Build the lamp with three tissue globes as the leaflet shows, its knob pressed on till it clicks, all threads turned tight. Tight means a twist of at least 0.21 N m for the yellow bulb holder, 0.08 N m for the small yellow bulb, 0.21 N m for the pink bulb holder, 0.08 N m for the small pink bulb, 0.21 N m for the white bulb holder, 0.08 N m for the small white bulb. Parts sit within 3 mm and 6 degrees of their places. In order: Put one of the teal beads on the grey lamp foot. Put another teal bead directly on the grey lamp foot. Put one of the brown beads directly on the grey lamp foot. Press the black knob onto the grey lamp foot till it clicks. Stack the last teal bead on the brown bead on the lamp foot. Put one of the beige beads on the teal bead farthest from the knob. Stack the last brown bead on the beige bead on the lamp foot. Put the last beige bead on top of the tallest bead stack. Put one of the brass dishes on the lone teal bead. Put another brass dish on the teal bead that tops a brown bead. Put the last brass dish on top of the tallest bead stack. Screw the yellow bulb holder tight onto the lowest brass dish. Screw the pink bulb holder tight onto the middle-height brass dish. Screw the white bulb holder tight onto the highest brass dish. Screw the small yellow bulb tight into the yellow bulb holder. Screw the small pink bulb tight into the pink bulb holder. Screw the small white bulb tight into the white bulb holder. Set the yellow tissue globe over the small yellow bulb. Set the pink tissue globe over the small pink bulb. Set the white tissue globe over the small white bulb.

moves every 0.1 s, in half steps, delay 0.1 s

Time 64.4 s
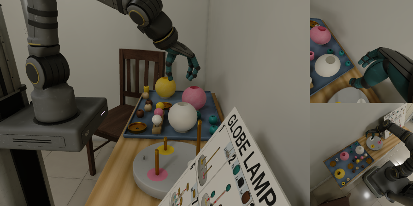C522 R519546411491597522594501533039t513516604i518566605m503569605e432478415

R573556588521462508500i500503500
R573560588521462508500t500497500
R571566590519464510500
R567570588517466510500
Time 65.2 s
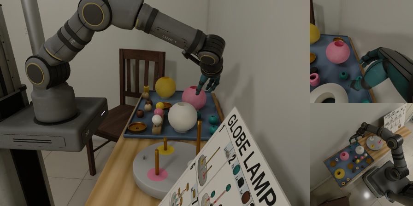C522 R542569442468589533572501569047t512509604i518569605m503569605e467504409

R515540526
R508534519
R504530515
R501530510
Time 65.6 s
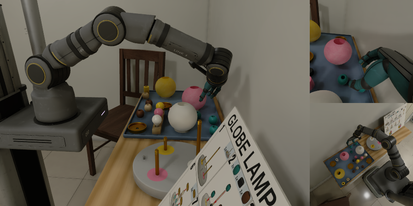C522 R544575446465588533569500572047t512509604i518569605m503569605e471509411

R497530508
R491534511
R487536513
R489528509
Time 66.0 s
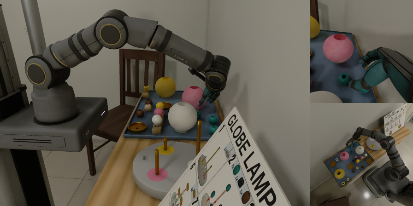C522 R544582449466588533570500572047t512509604i518569605m503569605e472511411

hold
hold
hold
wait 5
R492514503
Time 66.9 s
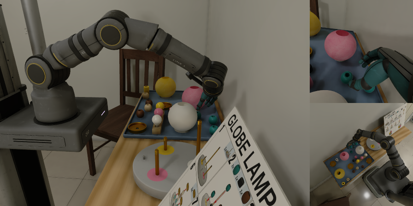C522 R543585450466588533570500572047t512509604i518569605m503569605e472511411

R483532506
R477544510
R479546512
R483538512
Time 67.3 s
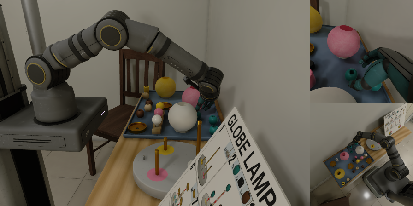C522 R540591451466588533570500572047t512509604i518569605m503569605e472512410

R487530511
R493516507
hold
hold
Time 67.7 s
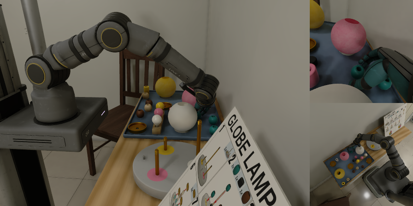C522 R538595453466588533570500572047t512509604i518569605m503569605e472513410

hold
Rt500503500i500497500m500497500
Rt500506500i500495500m500495500
Ri500495500m500495500
Rt500505500i500495500m500495500
Rt500504500i500495500m500495500
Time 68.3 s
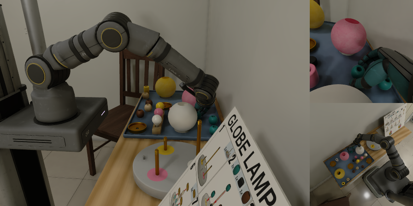C522 R538595453466588533570500572038t512514604i518565605m504564605e472513410

Rt500504500i500495500m500495500
Rt500504500i500495500m500495500
Rt500504500i500495500m500495500
Rt500499500i500497500m500500499
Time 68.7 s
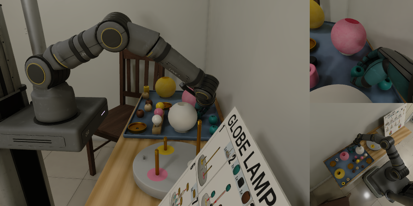C522 R538595453466588533570500572029t512518604i518559605m504559606e472513410

Rt501506499i500497499m500498499
Rt501513497i500494498m500496498
Rt502518495i500491497m500495498
R500498498t501516496
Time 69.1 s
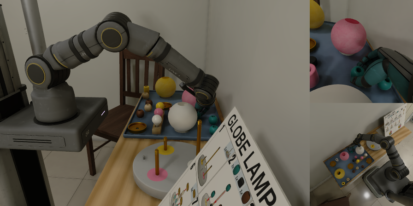C522 R538595453466588533570500572026t513519604i518557605m503558605e472513410

R503484494502502500500t501516496m500493498
R507464489502506500500i499491498
R506436483500512500500
R505414476500520500500
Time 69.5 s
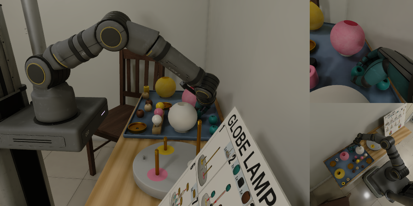C522 R539592452466588534571500570025t513520604i518557605m503558605e471510410

R500400462500528500500
R495396449500534500500
R491400431500536500500
R489406420500538502500
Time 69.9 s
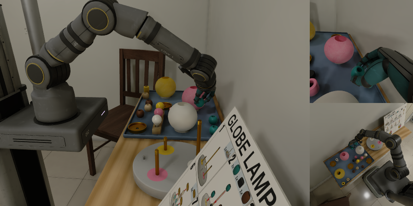C522 R539574445473588539582500557025t513520604i518557605m503558605e461496408

R486416410502540502500
R482426404502542500500
R481438399500542500500
R479446397500542500500
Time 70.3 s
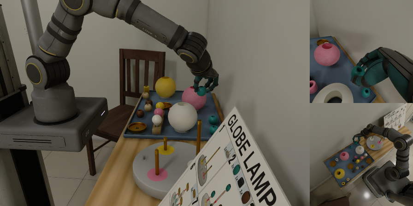C522 R537560429484588545594500534025t513520604i518557605m503558605e449487408

R477454393500542502500
R476460389500542502500
R476466385500542500500
R476472385500540500500t500515496
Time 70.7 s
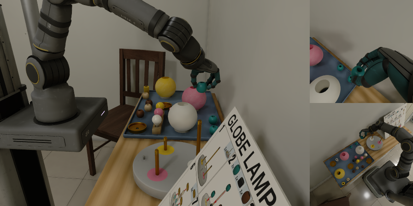C522 R533551410496588548600500508025t513520604i518557605m503558605e440482408

R475480381500540500500
R473488380500538500500
R474496387500536500500
R477504397500532500500
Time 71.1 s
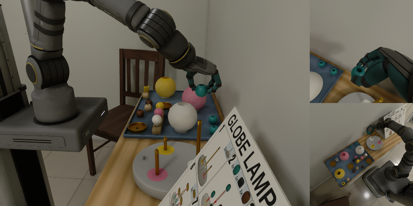C522 R529548391507588548599500486025t513520604i518557605m503558605e437481407

R481514415500524502500
R487520436500518502500
R492530461498512500500
R496534479498508500500
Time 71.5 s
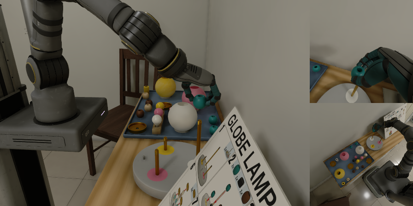C522 R526551374514588546595500469025t513520604i518557605m503558605e436482403

R497528492
hold
hold
hold
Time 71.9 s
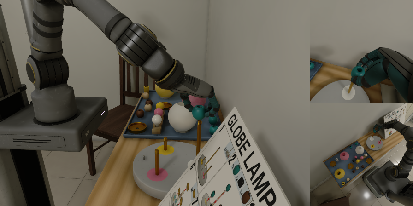C522 R525555372516588545594500467025t513520604i518557605m503558605e437483402

hold
hold
R502500502
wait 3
R504502502
R506506505
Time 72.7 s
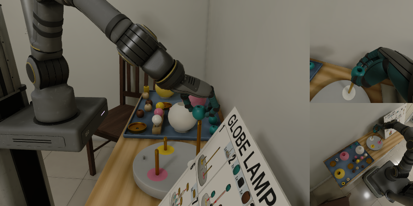C522 R525555373516588545594500467025t513520604i518557605m503558605e437483403

R504510504
R502514502
R500518500
R500524498
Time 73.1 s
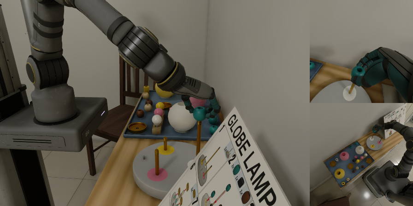C522 R526557374516588545594500467025t513520604i518557605m503558605e438483402

R500536500
R500546500
R500558500
R500562500
